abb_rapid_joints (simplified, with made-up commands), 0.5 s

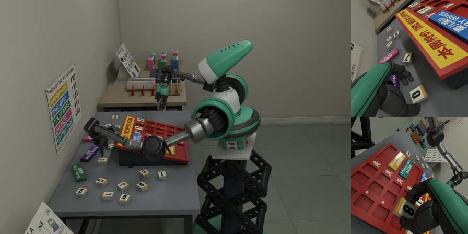R joints 74 56 -46 110 110 -84 -63, 449 -138 197, 25 10 -96, -34 94 1, 31, tips 16 23 124, 24 69 125, 6 69 125, -10 43 56, -22 42 51. L joints 70 38 -39 60 87 -87 -61, 619 270 83, -1 0 -100, -33 95 0, 47, tips 15 -16 125, 24 -78 126, 7 -78 126, -10 -40 66, -22 -39 60. Torso joints 215. Base. Camera -277 1619 967, 31 -86 -41, -94 -33 -2
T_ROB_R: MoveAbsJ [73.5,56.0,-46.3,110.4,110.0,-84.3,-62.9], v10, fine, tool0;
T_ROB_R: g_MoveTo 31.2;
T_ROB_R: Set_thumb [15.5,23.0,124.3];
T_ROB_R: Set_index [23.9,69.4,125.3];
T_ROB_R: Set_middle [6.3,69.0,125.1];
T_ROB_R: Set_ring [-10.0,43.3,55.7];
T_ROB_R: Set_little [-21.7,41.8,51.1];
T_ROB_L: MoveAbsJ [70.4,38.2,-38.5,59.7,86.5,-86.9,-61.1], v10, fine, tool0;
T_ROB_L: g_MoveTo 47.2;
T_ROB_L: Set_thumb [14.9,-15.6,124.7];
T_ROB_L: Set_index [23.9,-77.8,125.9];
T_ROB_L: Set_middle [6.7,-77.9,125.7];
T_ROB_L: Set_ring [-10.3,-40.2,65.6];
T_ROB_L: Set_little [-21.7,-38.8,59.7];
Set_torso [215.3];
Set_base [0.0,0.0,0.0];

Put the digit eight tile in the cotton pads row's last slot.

T_ROB_R: MoveAbsJ [62.7,58.9,-48.6,112.0,104.7,-76.0,-69.8], v200, fine, tool0;
T_ROB_R: g_MoveTo 16.4;
T_ROB_R: Set_thumb [17.0,37.9,121.2];
T_ROB_R: Set_index [22.5,63.3,124.3];
T_ROB_R: Set_middle [5.8,62.5,123.1];
T_ROB_R: Set_ring [-10.4,42.9,55.8];
T_ROB_R: Set_little [-21.2,41.5,51.3];
T_ROB_L: MoveAbsJ [68.3,37.0,-39.0,58.0,85.5,-84.4,-63.2], v80, fine, tool0;
T_ROB_L: Set_thumb [14.9,-16.0,124.7];
T_ROB_L: Set_index [23.9,-77.5,125.9];
T_ROB_L: Set_middle [6.6,-77.4,125.6];
T_ROB_L: Set_ring [-10.3,-40.3,65.7];
T_ROB_L: Set_little [-21.4,-38.8,59.8];
Set_base [0.2,0.0,0.0];
